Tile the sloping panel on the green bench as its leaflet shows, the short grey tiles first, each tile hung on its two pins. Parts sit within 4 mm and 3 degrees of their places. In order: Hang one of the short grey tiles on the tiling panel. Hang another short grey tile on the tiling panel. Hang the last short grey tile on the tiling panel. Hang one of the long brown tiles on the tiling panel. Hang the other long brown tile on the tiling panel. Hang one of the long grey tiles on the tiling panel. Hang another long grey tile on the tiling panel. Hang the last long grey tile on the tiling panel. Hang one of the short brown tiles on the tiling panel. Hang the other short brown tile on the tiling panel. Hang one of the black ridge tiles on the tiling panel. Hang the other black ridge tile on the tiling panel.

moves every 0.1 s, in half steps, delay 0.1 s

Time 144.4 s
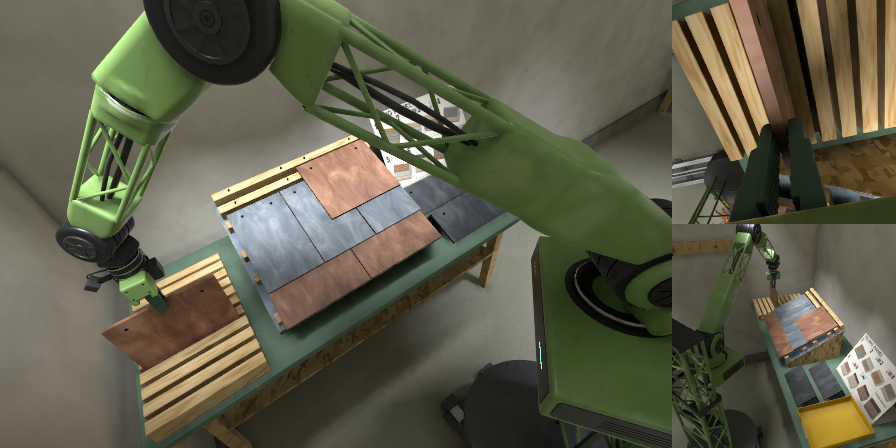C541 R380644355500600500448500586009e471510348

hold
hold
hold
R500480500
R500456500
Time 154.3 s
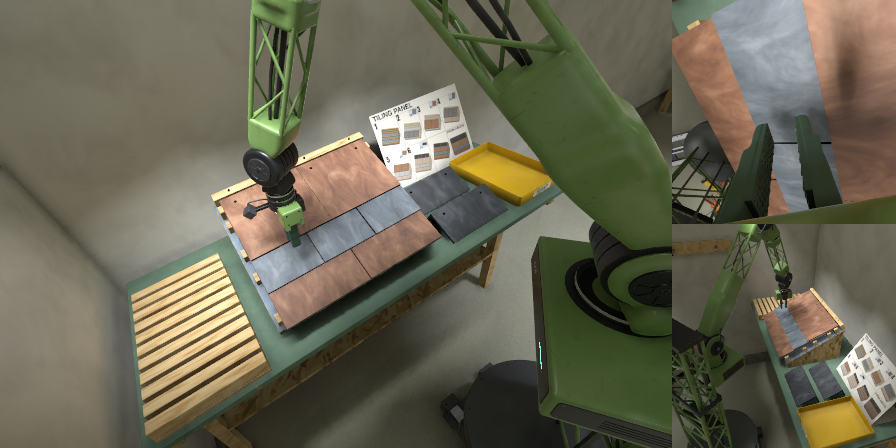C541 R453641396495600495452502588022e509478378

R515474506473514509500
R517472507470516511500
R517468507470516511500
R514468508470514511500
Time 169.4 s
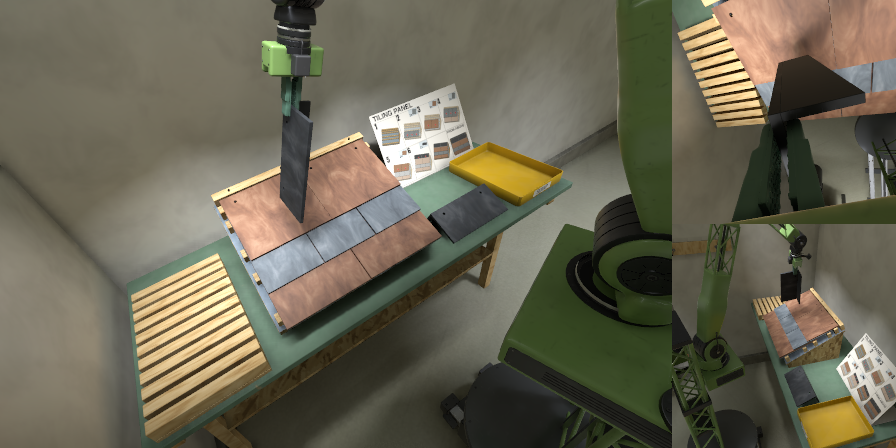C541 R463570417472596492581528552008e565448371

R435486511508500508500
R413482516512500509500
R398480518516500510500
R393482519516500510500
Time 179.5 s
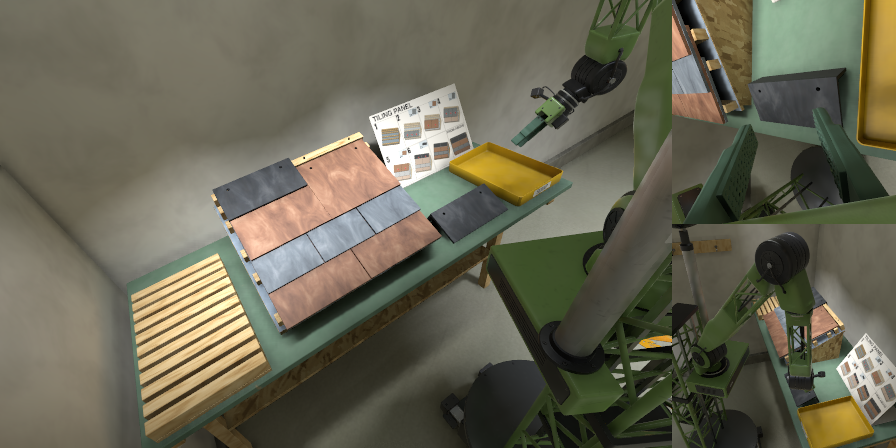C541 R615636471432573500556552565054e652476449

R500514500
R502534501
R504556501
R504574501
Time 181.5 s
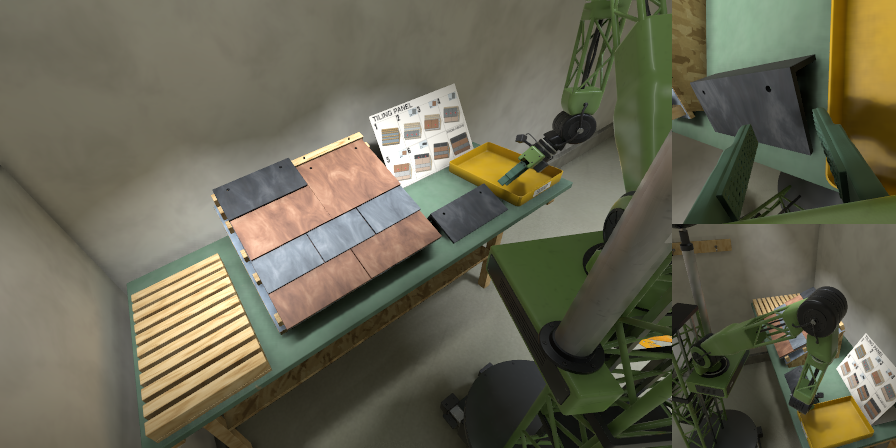C541 R610674474432574501557552564054e654514485

R460530510
R467530506
R472528503
R479524501
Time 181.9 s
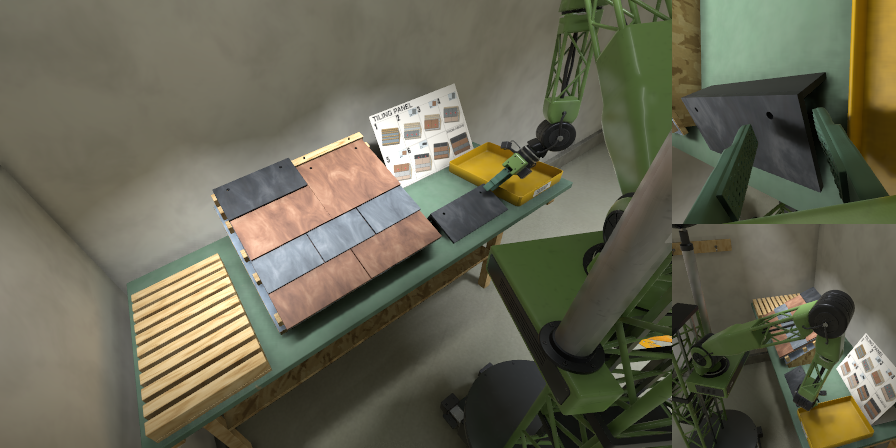C541 R602681476432574501557552564054e647521492

R484520500
R490512499
R496504501
hold
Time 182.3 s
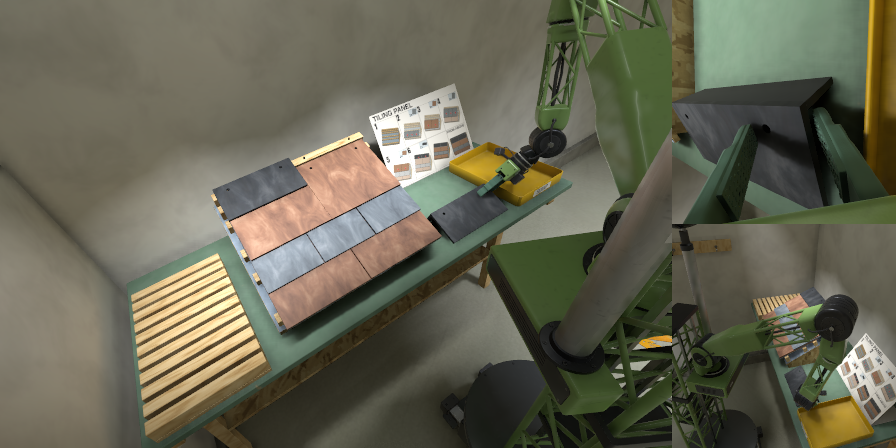C541 R599685476432574501557552564054e645524494

hold
R500500500500500500460
R500500500500500500460
R500500500500500500460
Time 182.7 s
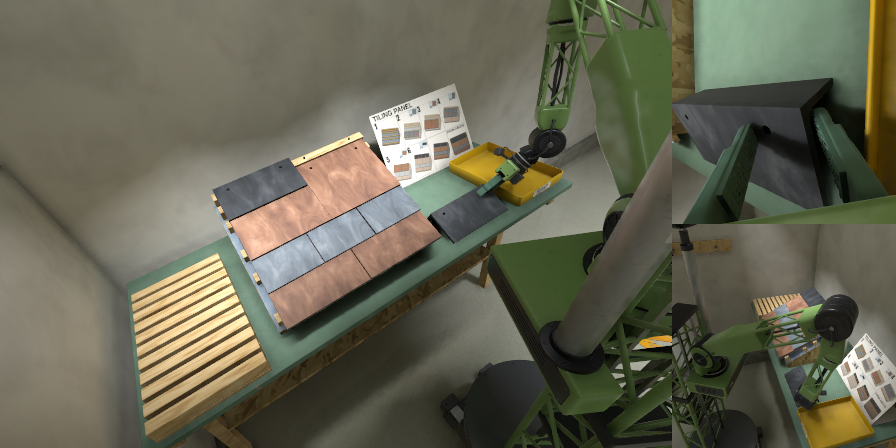C541 R599684476432574502557551564052e644524494

R500500500500500500460
R500498500501500498490
R499500502501500498490
R499500502503502497490
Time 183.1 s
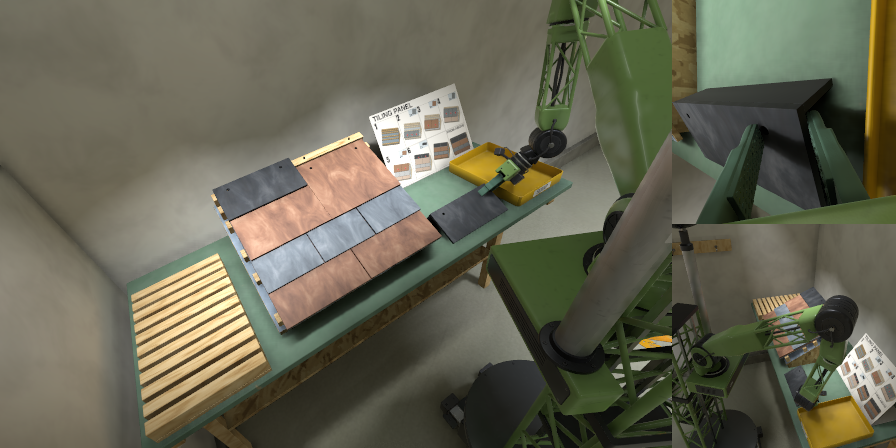C541 R599684476431573500556553564040e645524494

R498486501503500495490
R496468499504496493490
R492458498505492491490
R489450495505490491490
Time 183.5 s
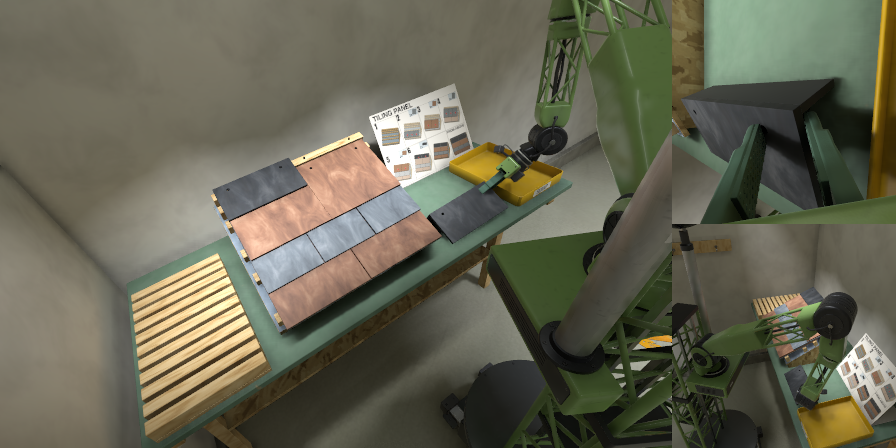C541 R598680475431573497554553566034e643517490

R482436489503488490490
R477426486500486492490
R468420481501484490490
R463418477499482489490
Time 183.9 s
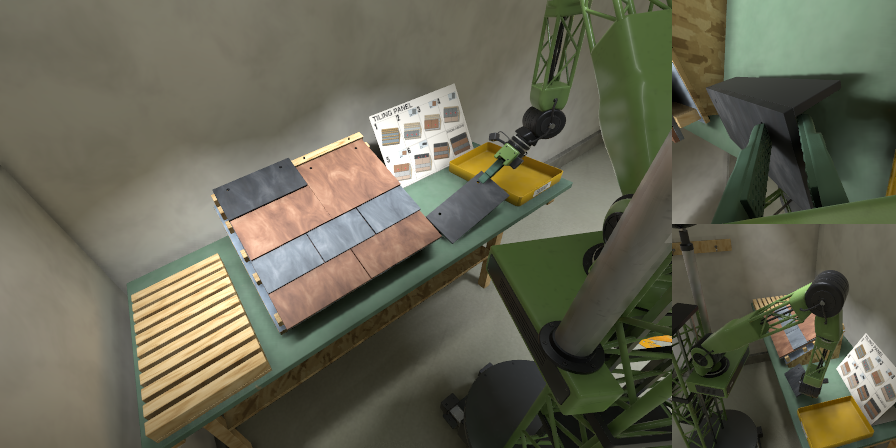C541 R594668472435575491549551571025e636505482

R456420470495482488490
R453426469495484488490
R444432462493484488492
R439440459493486486493
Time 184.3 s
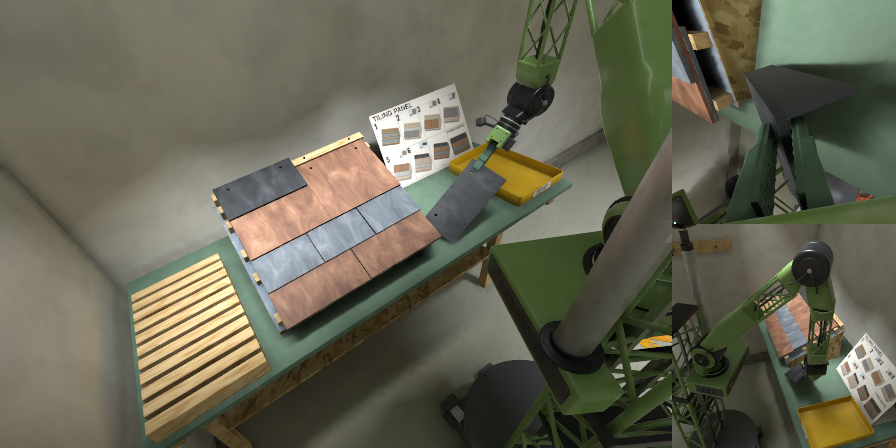C541 R585652466443580479543550575014e621486466

R438452461501490480494
R441462464509494473495
R445470466514498471495
R452474471518500472495
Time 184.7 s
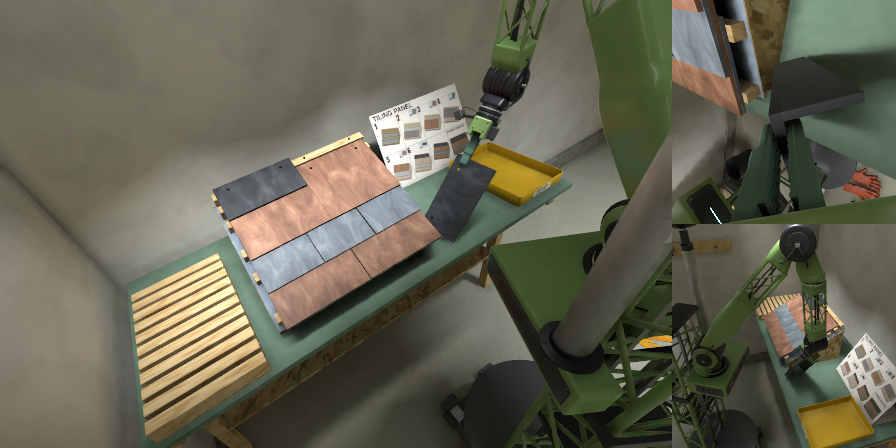C541 R570640456459588475546543578009e599471444

R466454480516500477500
R483426493510502486500
R498402514503506497500
R505396535500514500500
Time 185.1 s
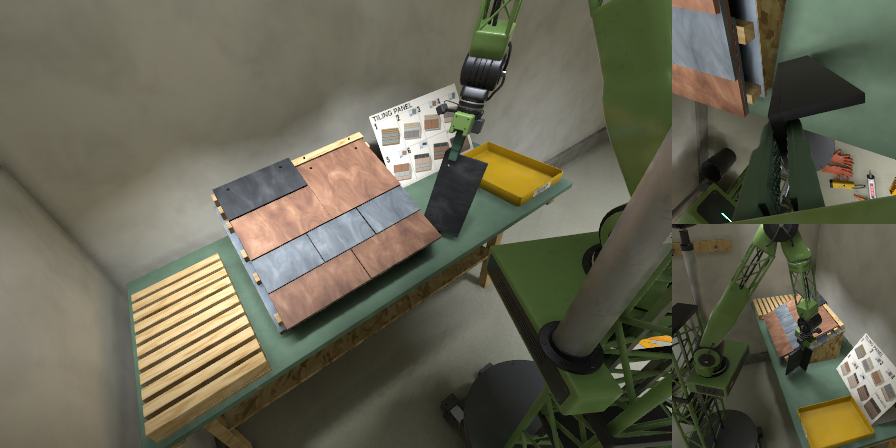C541 R564632453474595484552528581008e594462428

R504400553499524502500
R500408562499530502500
R498418570499534502500
R495422573500536500500
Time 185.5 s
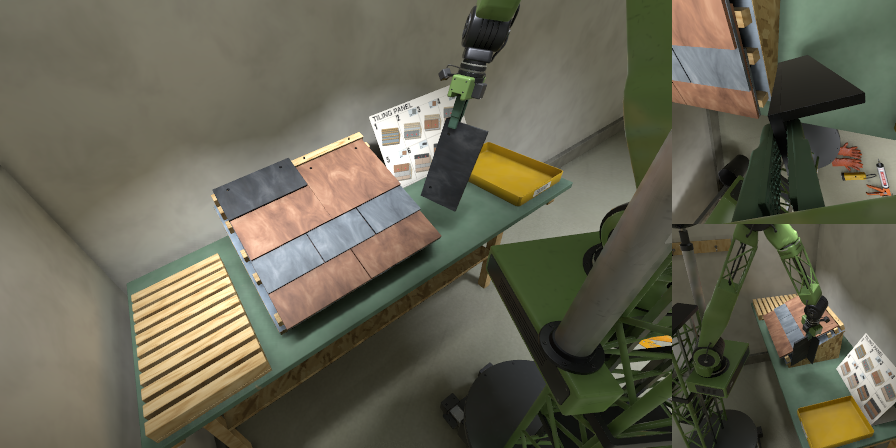C541 R565611463473595487564528572008e601453412

R495424573500536500500
R493424573499536502500
R493424571499538502500
R495424571498536499500
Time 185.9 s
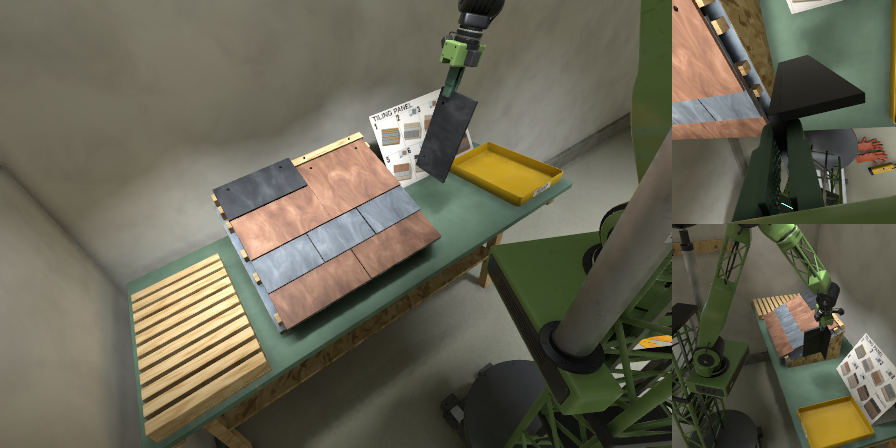C541 R563593481471595496583528548008e605450405

R493424571498536499500
R493424573499536502500
R496428569499534502500
R497432564499532502500
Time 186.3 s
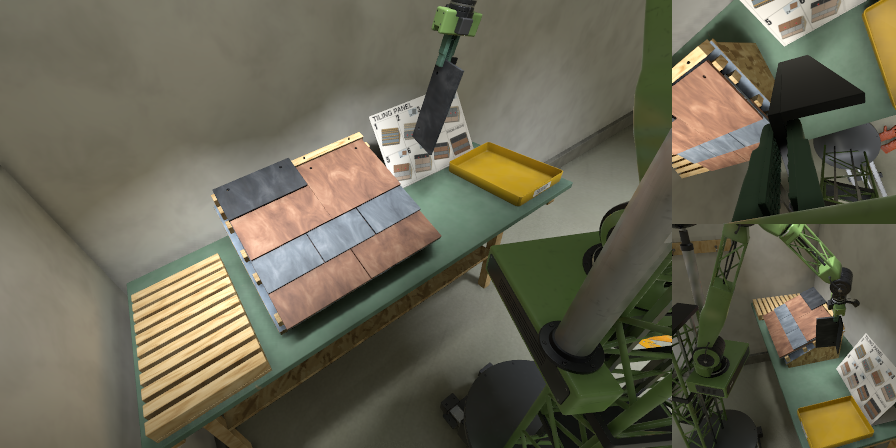C541 R562577496472596502593527523008e606450405

R495448548499526502500
R498464531499516502500
R498480514499508502500
hold
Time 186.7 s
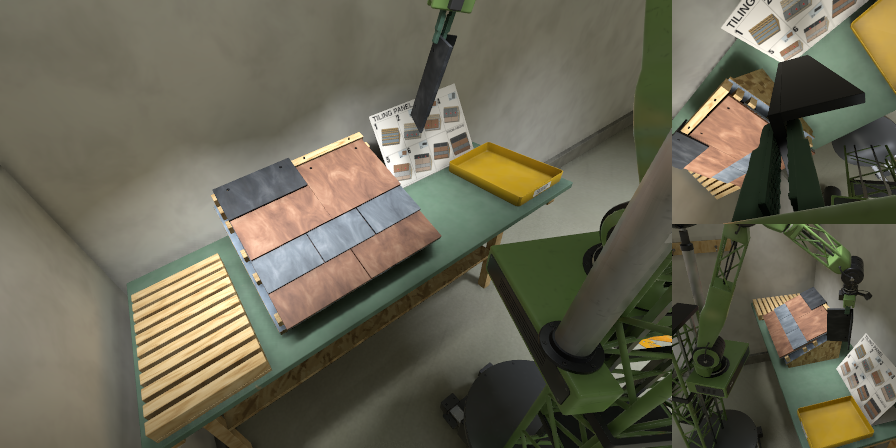C541 R562568506472596505596527508008e606450405

hold
hold
hold
B500500507
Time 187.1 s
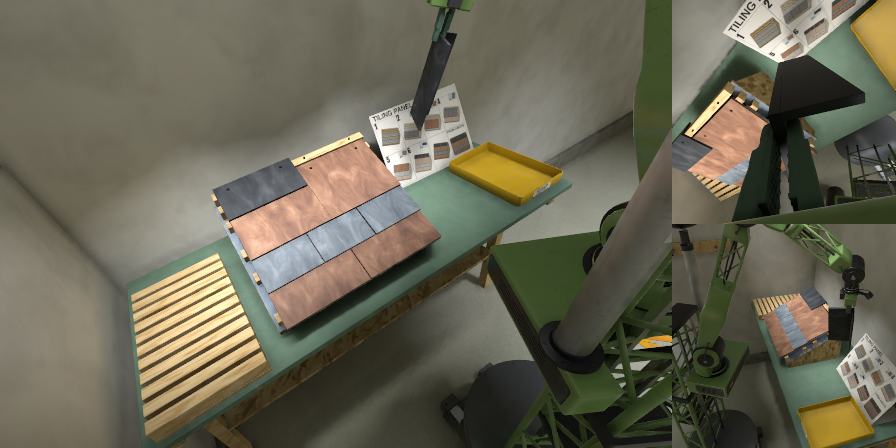C541 R562568506472596506596527507008e606450405

B500500520
B500500535
B500500548
R500494500 B500500559
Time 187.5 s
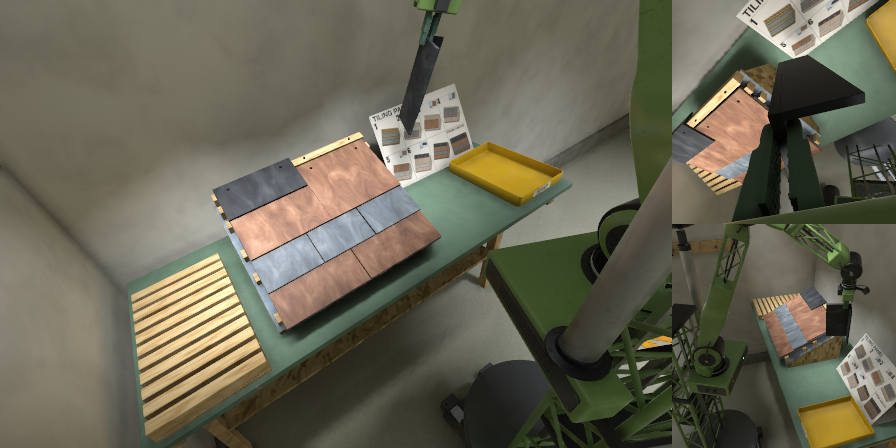C541 R549568501472596504595527514008e602450404

B500500567
B500500571
B500500571
B500500569
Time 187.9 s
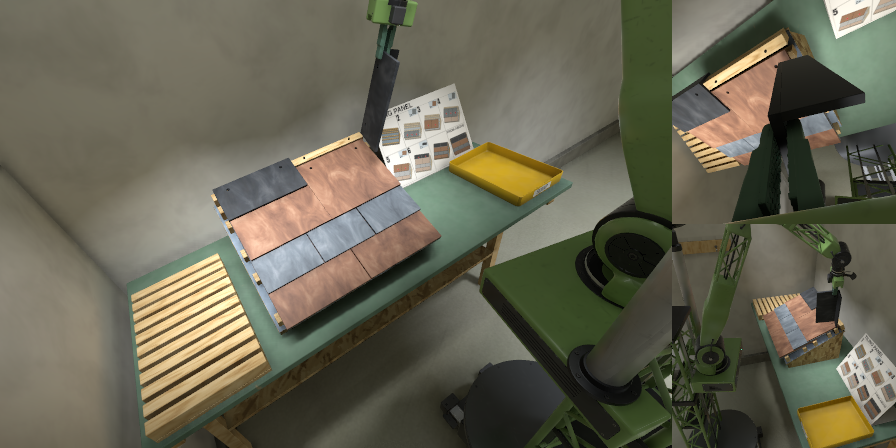C541 R512568479472596497589527536008e585450397

B500500563
B500500554
B500500541
R502494501499500502500 B500500527
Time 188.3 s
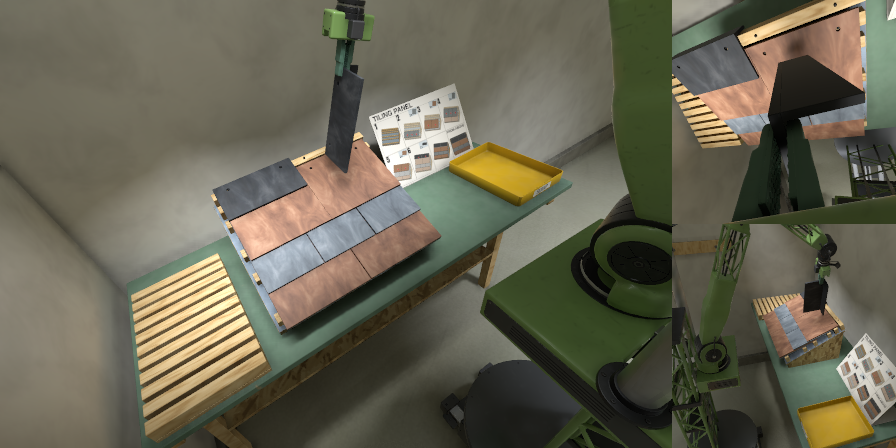C541 R491568460473596493583527549008e576450391

B500500513
hold
hold
hold
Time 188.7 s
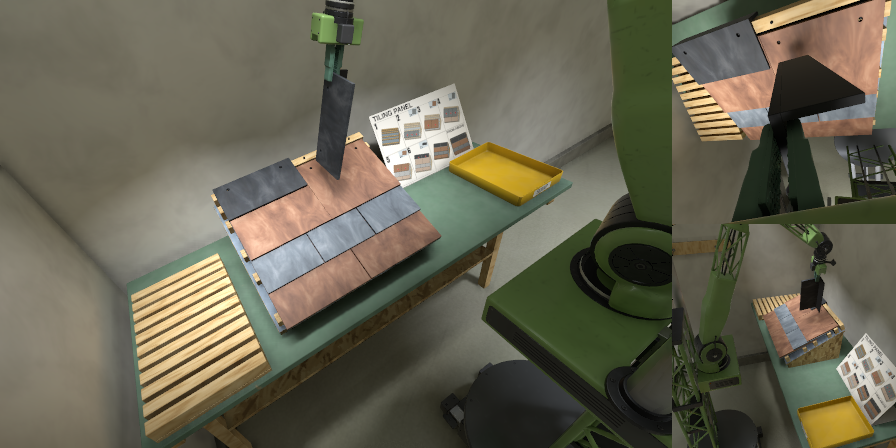C541 R486568455473596492581527552008e574450388

hold
R489492501505500505500
R476488506512500509500
R461486508519500513500
